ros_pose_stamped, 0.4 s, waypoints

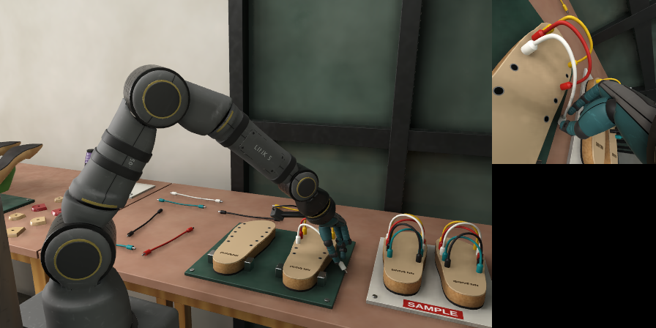R 426 -345 42, -10 -28 -95, 95 -32 -1, 6, tips 13 26 105, 13 53 106, 5 37 63. Base. Camera -372 -467 454, 89 38 -26, 39 -92 -1
pose: {position: {x: 0.4259, y: -0.3445, z: 0.0418}, orientation: {x: 0.802, y: 0.578, z: -0.123, w: 0.085}}
gripper: {position: 0.0061}
thumb: {thumb_x: 0.0129, thumb_y: 0.0260, thumb_z: 0.1045}
index: {index_x: 0.0129, index_y: 0.0530, index_z: 0.1058}
middle: {middle_x: 0.0050, middle_y: 0.0365, middle_z: 0.0626}
base: {forward: 0.0000, left: 0.0000, turn_left: 0.000}

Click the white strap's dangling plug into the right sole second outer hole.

pose: {position: {x: 0.4273, y: -0.3402, z: 0.0352}, orientation: {x: 0.802, y: 0.578, z: -0.124, w: 0.085}}
gripper: {position: 0.0001}
thumb: {thumb_x: 0.0129, thumb_y: 0.0343, thumb_z: 0.1046}
index: {index_x: 0.0141, index_y: 0.0432, index_z: 0.1054}
middle: {middle_x: 0.0049, middle_y: 0.0365, middle_z: 0.0626}
base: {forward: 0.0000, left: -0.0001, turn_left: 0.000}
